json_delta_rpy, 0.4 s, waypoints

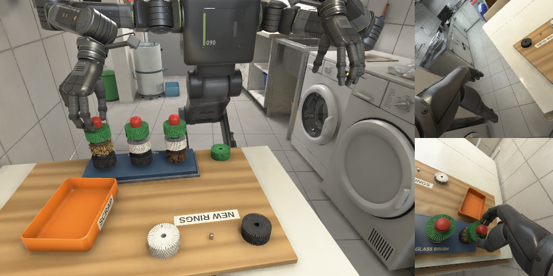R 453 -409 168, 0 1 -100, 91 -41 -1, 38, tips 15 20 124, 24 73 125, 6 73 126, -10 40 66, -21 39 60. L 480 183 259, 0 0 -100, -100 0 0, 96, tips 15 12 123, 21 -106 124, 4 -106 125, -13 -107 122, -28 -104 102. Base. Camera 1025 -252 421, -85 18 -49, 20 98 1

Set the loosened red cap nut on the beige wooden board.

{"right": {"position": {"x": 1.8, "y": -1.4, "z": 0.7}, "rotation": {"roll": -0.7, "pitch": -0.2, "yaw": -54.9}, "thumb": {"thumb_x": -0.3, "thumb_y": -0.2, "thumb_z": -0.8}, "index": {"index_x": 0.0, "index_y": 0.1, "index_z": 0.0}, "middle": {"middle_x": 0.0, "middle_y": -0.1, "middle_z": 0.0}, "ring": {"ring_x": 0.0, "ring_y": 0.0, "ring_z": 0.1}, "little": {"little_x": 0.2, "little_y": 0.0, "little_z": 0.1}}, "left": {"position": {"x": 0.8, "y": 0.4, "z": -0.2}}, "base": {"forward": 0.0, "left": -0.1, "turn_left": 0.0}}
